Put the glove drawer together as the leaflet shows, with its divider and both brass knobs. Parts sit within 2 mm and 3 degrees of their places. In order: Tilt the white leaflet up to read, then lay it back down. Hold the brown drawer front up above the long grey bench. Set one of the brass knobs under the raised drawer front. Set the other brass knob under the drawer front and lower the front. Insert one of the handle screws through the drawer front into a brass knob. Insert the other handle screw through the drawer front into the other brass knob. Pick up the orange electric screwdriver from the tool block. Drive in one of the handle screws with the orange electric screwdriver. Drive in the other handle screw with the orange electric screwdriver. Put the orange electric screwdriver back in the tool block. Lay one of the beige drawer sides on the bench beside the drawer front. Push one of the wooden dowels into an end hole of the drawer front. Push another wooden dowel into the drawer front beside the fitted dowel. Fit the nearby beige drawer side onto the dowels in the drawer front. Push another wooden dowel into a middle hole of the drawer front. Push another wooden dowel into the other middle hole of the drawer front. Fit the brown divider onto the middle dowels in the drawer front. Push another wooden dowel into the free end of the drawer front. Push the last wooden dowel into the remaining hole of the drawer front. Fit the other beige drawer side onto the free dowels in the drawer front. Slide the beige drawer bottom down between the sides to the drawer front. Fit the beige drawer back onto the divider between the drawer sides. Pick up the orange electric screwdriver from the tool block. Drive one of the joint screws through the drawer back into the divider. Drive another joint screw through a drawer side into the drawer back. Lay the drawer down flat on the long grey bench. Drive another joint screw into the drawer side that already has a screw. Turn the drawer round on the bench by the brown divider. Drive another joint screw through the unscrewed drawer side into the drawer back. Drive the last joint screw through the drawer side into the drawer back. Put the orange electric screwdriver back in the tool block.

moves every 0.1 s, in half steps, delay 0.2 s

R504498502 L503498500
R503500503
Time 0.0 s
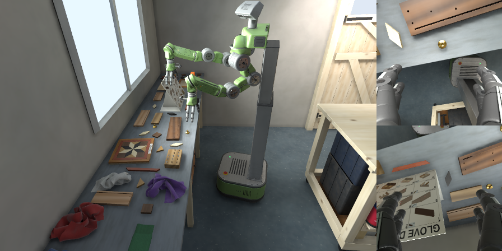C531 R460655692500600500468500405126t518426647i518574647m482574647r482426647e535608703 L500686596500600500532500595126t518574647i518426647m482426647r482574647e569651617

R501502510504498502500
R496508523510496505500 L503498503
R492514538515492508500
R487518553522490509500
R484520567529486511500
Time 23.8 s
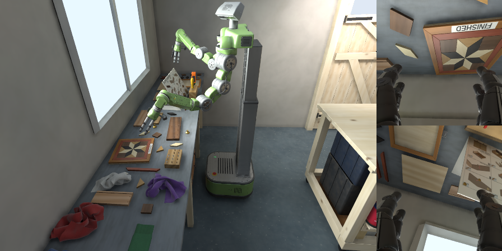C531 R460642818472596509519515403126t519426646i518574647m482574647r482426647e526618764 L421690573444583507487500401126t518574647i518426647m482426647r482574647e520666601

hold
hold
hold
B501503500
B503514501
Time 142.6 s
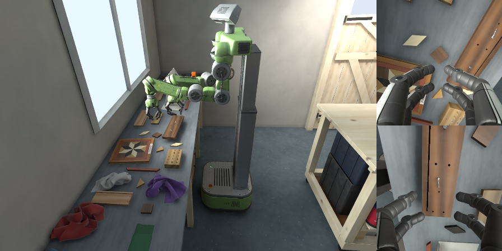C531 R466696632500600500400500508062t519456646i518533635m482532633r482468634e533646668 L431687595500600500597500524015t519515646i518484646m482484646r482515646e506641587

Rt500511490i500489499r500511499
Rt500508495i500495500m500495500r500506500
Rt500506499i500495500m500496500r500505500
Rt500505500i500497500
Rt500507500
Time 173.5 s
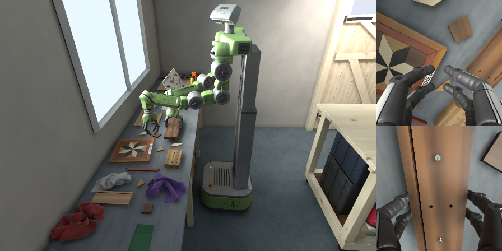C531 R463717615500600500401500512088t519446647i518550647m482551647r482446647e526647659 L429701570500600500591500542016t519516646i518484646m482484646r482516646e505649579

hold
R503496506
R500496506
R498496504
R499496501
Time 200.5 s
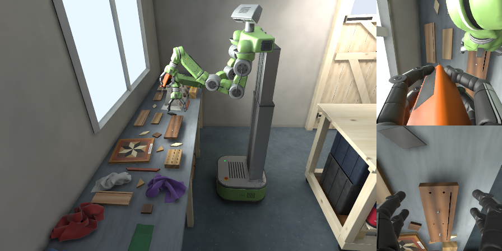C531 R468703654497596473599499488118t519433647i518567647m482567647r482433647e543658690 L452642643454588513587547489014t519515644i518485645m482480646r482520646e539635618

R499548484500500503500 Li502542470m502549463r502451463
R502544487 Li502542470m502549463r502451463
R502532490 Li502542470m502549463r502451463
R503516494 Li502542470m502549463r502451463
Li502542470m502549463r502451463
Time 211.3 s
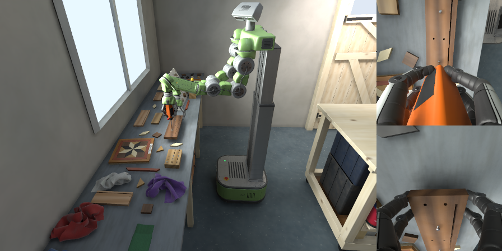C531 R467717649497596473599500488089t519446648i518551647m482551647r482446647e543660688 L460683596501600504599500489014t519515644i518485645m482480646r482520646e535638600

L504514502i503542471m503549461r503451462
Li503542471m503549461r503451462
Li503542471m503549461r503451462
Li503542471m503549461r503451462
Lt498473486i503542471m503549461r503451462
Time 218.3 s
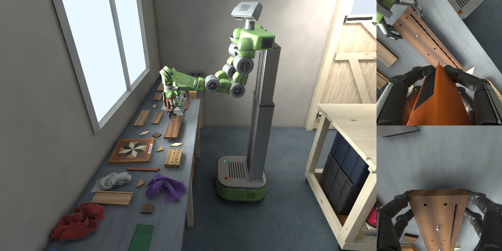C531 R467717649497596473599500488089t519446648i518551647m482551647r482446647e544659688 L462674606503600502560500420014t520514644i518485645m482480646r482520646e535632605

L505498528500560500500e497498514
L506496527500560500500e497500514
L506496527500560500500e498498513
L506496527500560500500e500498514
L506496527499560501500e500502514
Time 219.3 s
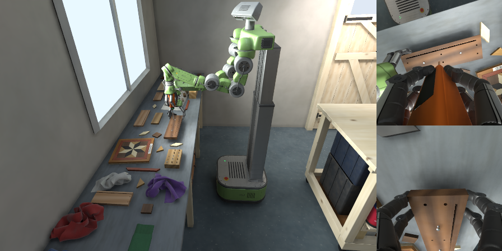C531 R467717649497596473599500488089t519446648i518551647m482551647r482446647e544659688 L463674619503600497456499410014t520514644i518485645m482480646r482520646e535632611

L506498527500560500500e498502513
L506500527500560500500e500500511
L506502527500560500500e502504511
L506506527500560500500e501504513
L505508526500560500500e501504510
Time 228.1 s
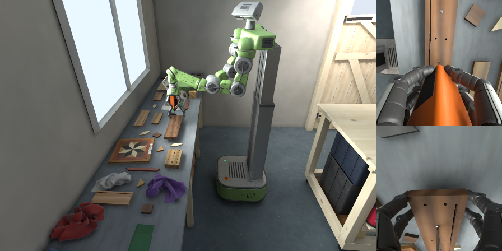C531 R467718649496596473599500488089t519445647i518551647m482551647r482446647e544659688 L465684634498600496400499509014t520514644i518484645m482480645r482520646e538640617

hold
hold
Rt500511501i500480499m500480500r500524500 L506504500
Rt500502500i500495500m500495500r500506500 L504490502
Rt500499500i500501500m500501500r500499500 L504476502
Rt500498500i500501500m500501500r500498500 L503462500
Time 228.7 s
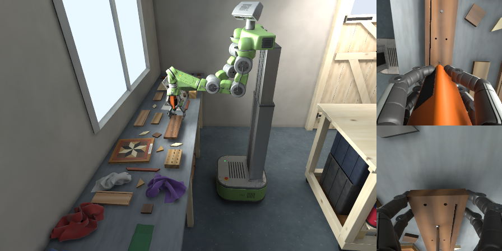C531 R467718649496596473599500488089t519445647i518551647m482551647r482446647e544659688 L465684634499600496400499509014t520514644i518485645m482481646r482520646e538640617

Rt500498500i500501500m500501500r500498500 L500448489499502501500
Rt500497500i500501500m500501500r500498500 L496438479
Rt500494499i500507500m500506500r500493500e497500500 L499438484e492450497
Rt500490500i500513500m500512500r500488500 L500446497e491454503
Rt500492500m500512500r500491500 L505476514e496478507
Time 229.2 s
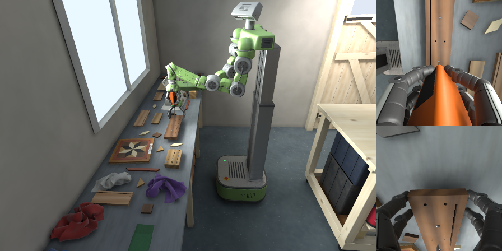C531 R467717649497596473599500488095t519442647i518554647m482554647r482443647e544659688 L464675632498600495401498511014t520514644i518485645m482480646r482520646e538634617

R503496503r500496500 L511506523501500499500e497500508
R504480507e497500500 L511514517e500506506
R504460513i500501500e497496506
R506440519
R506426527500502500500 L503496500
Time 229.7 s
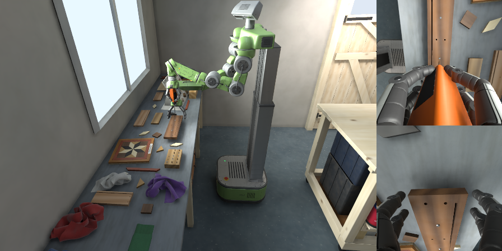C531 R467716649497596473599500488118t519433647i518566647m482567647r482433647e544658688 L465671634499600496401499511014t520514644i518485645m482480646r482520646e538630618

R504422548504508499500
R503426574510516499500
R503426593511522500500
R505424605513526502500
R508424608514528500500
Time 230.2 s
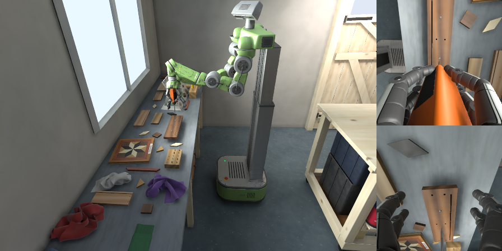C531 R468699660495597476598501482118t519432647i518567647m482567647r482433647e545655692 L465671634499600496401499511014t520514644i518485645m482480646r482520646e538629618

R511424608514528500500
R511424608514528503500
R511424608513528505500
R511426608513528505500
R509428609513528505500
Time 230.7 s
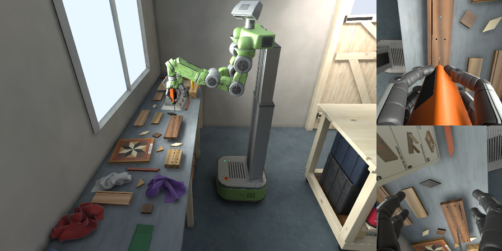C531 R469679687488599489591507460118t519432647i518567647m482567647r482433647e548647700 L465671634499600496401499511014t520514644i518485645m482480646r482520646e538629618

R506430612513528507500
R504434612513528507500
R501438615511528509500
R496440616511526509500
R494444616509526513500
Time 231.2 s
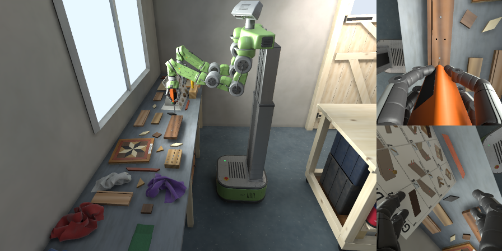C531 R470661716481598502578517439118t519432647i518567647m482567647r482433647e549638708 L465671634499600496401499511014t520514644i518485645m482480646r482520646e538629618

R492448617509526516500
R492452620506524519500
R492454620505522520500
R495460612505520523500
R498464600505518523500
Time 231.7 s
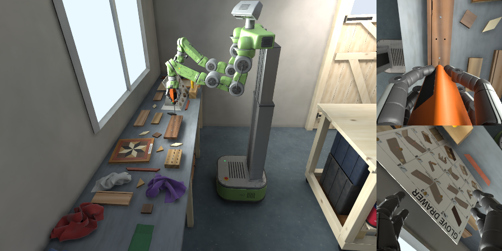C531 R467647747472595514559529425118t519432647i518567647m482567647r482433647e545633719 L465671634499600496401499511014t520514644i518485645m482480646r482520646e538630618

R500470579504514519500
R503478555502510514500
R503488527503506509500
hold
hold
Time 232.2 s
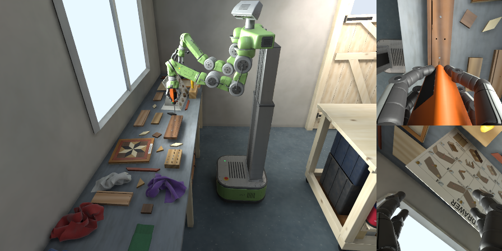C531 R466639772459589521542539418118t519432647i518567647m482567647r482433647e544633730 L465671635499600496401499511014t520514644i518485645m482480646r482520646e538630618

R502498496
hold
hold
R503498497
R503498494
hold
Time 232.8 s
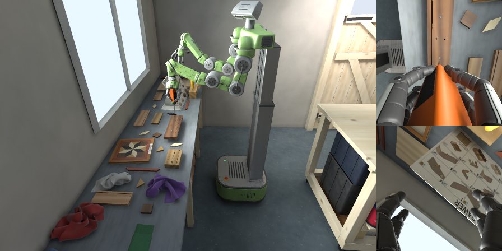C531 R465639773458588522541540418118t519432647i518567647m482567647r482433647e544633731 L465671635499600496401499511014t520514644i518485645m482480646r482520646e538630618

hold
hold
B500499501
B499496503
B497491507
B495485510
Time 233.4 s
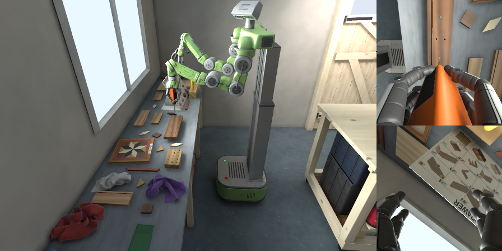C531 R465639772458588522541540418118t519432647i518567647m482567647r482433647e544633730 L465671635499600496401499511014t520514644i518485645m482480646r482520646e538630618

L506496503500500500500 B493480514
B491475517
B490470521
B489466524
B488462527
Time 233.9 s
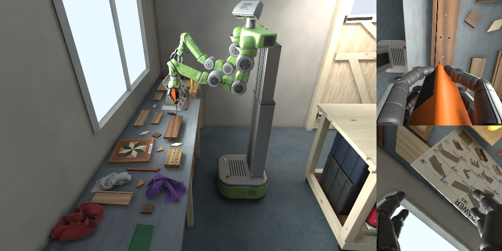C531 R464639774457588521544540420118t519432647i518567647m482567647r482433647e544633735 L469671636499600496400499507014t520514644i518485645m482480646r482520646e543629622

Lt499471481i500544467m500548465 B487457530
B486453533
B484450535
B483446537
B482443539
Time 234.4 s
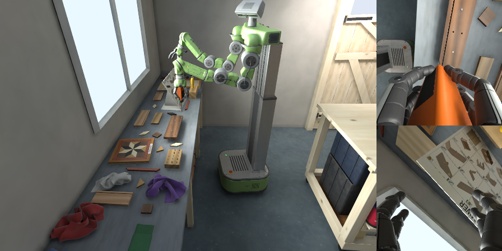C531 R460639778455588516552540425118t519432647i518567647m482567647r482433647e544633749 L480671642500600496400499497014t520514644i518485645m482480646r482520646e554629636

B482440542
L501496501 B481438544
B481436545
B481434546
B480433547
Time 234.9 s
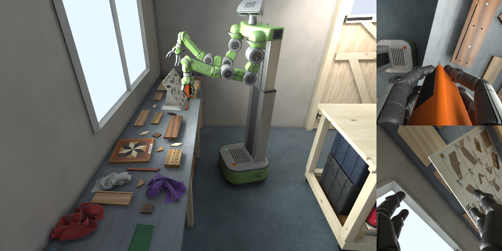C531 R455639785453588510562540433118t519432647i518567647m482567647r482433647e542633767 L494671653500600496402499482013t520514644i518485645m482480646r482520646e568629658

B480432547
B480432547
B480431547
B479432548
B480433547
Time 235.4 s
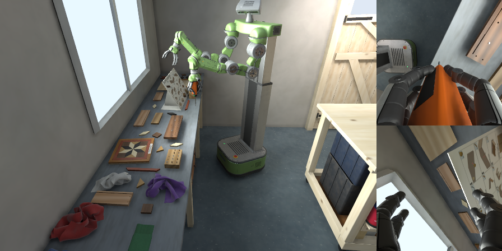C531 R447639792453588502573540445118t519432647i518567647m482567647r482433647e536633789 L508671668501600496406499466013t520514644i518485645m482480646r482520646e580629685

B481434546
B481435545
B481437544
B481440542
B482442540
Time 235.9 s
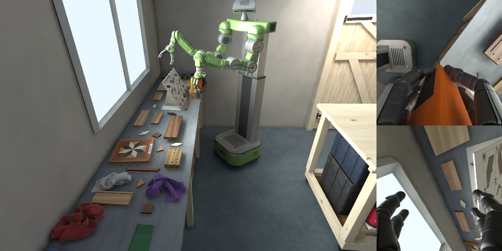C531 R438639796453588494581540458118t519432647i518567647m482567647r482433647e526633808 L519671685502600496413499450013t520514644i518485645m482480646r482520646e587629714

B483445539
B485449536
B485452533
B486456531
B487460528
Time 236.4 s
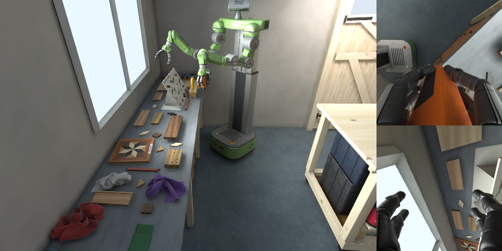C531 R430639800454588487586540470118t519432647i518567647m482567647r482433647e515633824 L526671701502600496421499438013t520514644i518485645m482480646r482520646e590629739

B489465525
B490469521
B492474519
B493479515
B495484512
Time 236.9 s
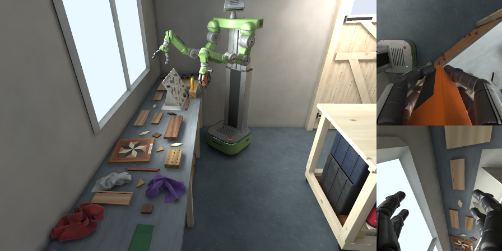C531 R424639801456588482589540478118t519432647i518567647m482567647r482433647e507633833 L529671712503600496428499431013t520514644i518485645m482480646r482520646e589629756

B496489508
B498494504
hold
hold
hold
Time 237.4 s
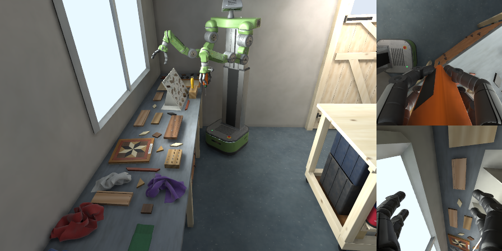C531 R422639801457588481590540482118t519432647i518567647m482567647r482433647e503633837 L530671716503600496430499428013t520514644i518485645m482480646r482520646e589629762

hold
hold
hold
L498496524504488499500
L493494545511474498500
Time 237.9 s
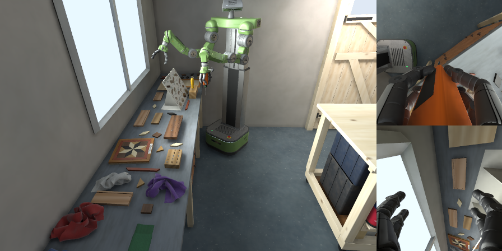C531 R422639800457588481590540482118t519432647i518567647m482567647r482433647e503633837 L530671716503600497430499428013t520514644i518485645m482480646r482520646e589629763

L488492566517462495500e490478510
Re497502497 L485494577520456495500e487480509
Re497504497 L480500584521450494500t498471483i501544467m501548465r501452466e487486512
Re497504497 L477504587522448491500e487490512
Re497504497 L476508588520446489500e487498512
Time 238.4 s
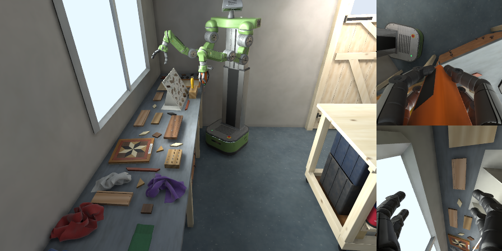C531 R422639801457588481590540482118t519432647i518567647m482567647r482433647e503634837 L528670728505600508450509414013t520514644i518485645m482480646r482520646e588625765

L476508588522446488500e488504514
L477506593523446487500e490506515
L479500597522448485500e491508517
L478494603516448482500e492508524
Re501496499 L478490608509448480500e491510531
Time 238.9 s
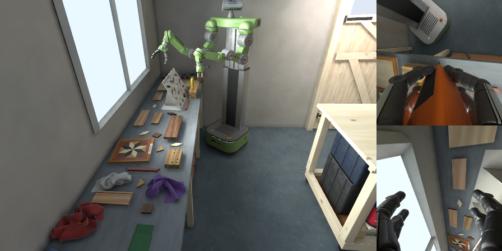C531 R422639801457588481590540482118t519432647i518567647m482567647r482433647e503634836 L521672752506596528496529404014t520514644i518485645m482480646r482520646e585625769

L475486611498448480500
L473482608488450481500
L466482595474456486500
L462482579463462493500
L464486564459470500500
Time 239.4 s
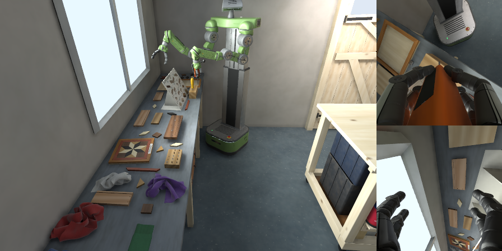C531 R422639801457588481590540482118t519432647i518567647m482567647r482433647e503634837 L514671779507594534544528414014t520514644i518485645m482480646r482520646e583626779

L469492551462476503500
L481510532474484502500
L492524515487492501500
L501522501
L504508499499500501500
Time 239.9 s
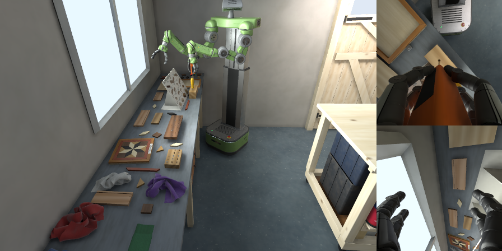C531 R422639801457588481590540482118t519432647i518567647m482567647r482433647e503634836 L505669794504600505565501424014t520514644i518485645m482480646r482520646e578625791

L504498499
hold
hold
hold
hold
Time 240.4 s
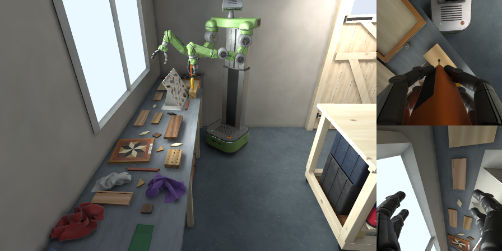C531 R422639801457588481590540482118t519432647i518567647m482567647r482433647e503634836 L505673795504600502566499425014t520514644i518485645m482480646r482520646e578627792

L503496497
hold
L504496499
hold
hold
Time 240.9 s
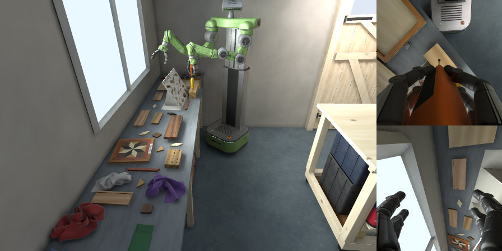C531 R422639801457588481590540482118t519432647i518567647m482567647r482433647e503634836 L504673794504600502566499425014t520514644i518485645m482480646r482520646e578627792

Re499498499 L503510500e497518500
L504524499
L506524500
L503514500
L503512500
L504512502
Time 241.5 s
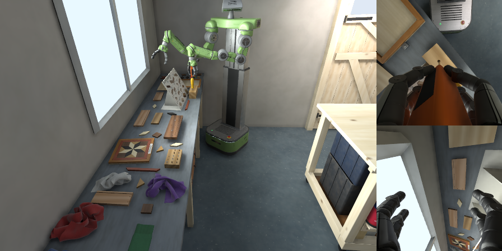C531 R422639801457588481590540482118t519432647i518567647m482567647r482433647e503633837 L505677794504600502566499425014t520514644i518485645m482480646r482520646e578631792

L504506502
hold
hold
L503518500
L503540500
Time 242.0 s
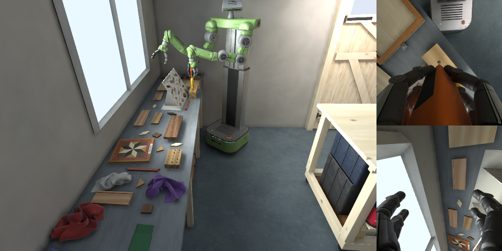C531 R422639801457588481590540482118t519432647i518567647m482567647r482433647e503633837 L505679794504600502566499425014t520514644i518485645m482480646r482520646e578633792

L504550499
L504544499
L504532502
L504522502
L503516500
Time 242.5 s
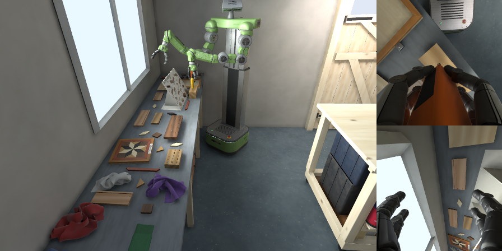C531 R422639801457588481590540482118t519432647i518567647m482567647r482433647e503633837 L504689794504600503566499425014t520514644i518485645m482480646r482520646e579639792

L504516499
hold
hold
hold
R500498530503504497500t500505500i500495500m500495500r500505500 L503500500t499484493i501526487m501529487r501472487
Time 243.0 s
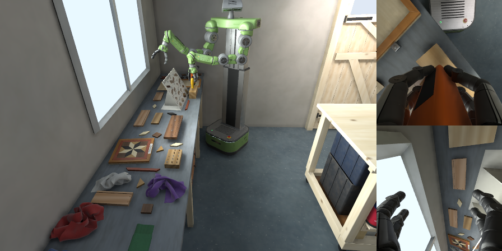C531 R422639801457588481590540482118t519432647i518567647m482567647r482433647e503633837 L505694794504600502566499425014t520514644i518485645m482480646r482520646e579641792

R495496562504508496500m500491500 Lt500499500i500501500m500501500r500499500
R493496595507510493500t500504500i500496500m500496500r500504500 Lt500501500i500499500m500499500r500501500
R491498613509512492500t500502500i500496500m500497500r500504500 Lt500501500i500499500m500499500r500501500
R488498624509514492500t500502500i500496500m500498500r500504500 Lt500501499i500499499m500499499r500501499
R488498627509516495500t500502500 Lt500502499i500498499m500498499r500501499
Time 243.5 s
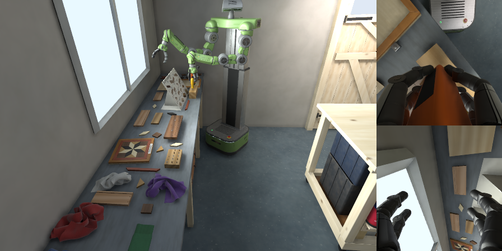C531 R421639812458590485590538479109t519437647i518562647m482560647r482438647e503632841 L505694794504600502566499425018t520516645i518483645m482478646r482522646e579641792

R489498628507516499500t500503500 Lt499511501i500489501m500491500r500508500
R493498627507514502500t500509501i500485501m500485501r500515501e501500551 L504498499t499520501i500480501m500484500r500516500
R498498620505514509500t500501500i500499500m500499500r500501500 L506482500t499519501i500480501m500485500
R504500609505512511500t500508500i500487500m500488500r500513500 L504460502t499510501i500489501m500492501r500508501
R509502585504510513500t500497499i500507499m500507499r500493499 L504436502
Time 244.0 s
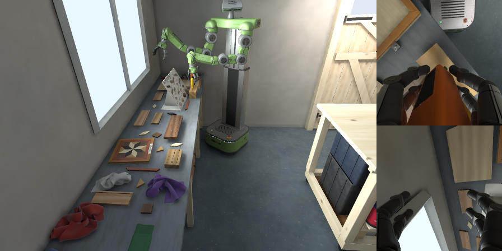C531 R417639845460592496588537470096t519443647i518555647m482556647r482444647e501630854 L504694794504600502566499425039t519528646i518472646m482470646r482530646e579641792

R508500561502508511500r500494499 L503420500
R506500533 L501418499i500501500m500501500
L501422499
L501436499
L504450499e493472498
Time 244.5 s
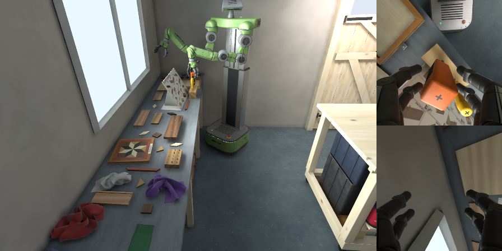C531 R417639866452588501582545464098t519442647i518557647m482557647r482443647e505636862 L505678794504600502566499425061t518538646i518461647m482462647r482538647e578631792

L506458492503496503500e499488496
R506496500 L508460482503492509500e506496489
R506496500e497498500 L514462457504486516500e525508480
L525472433506478521500
L542496411506472521500
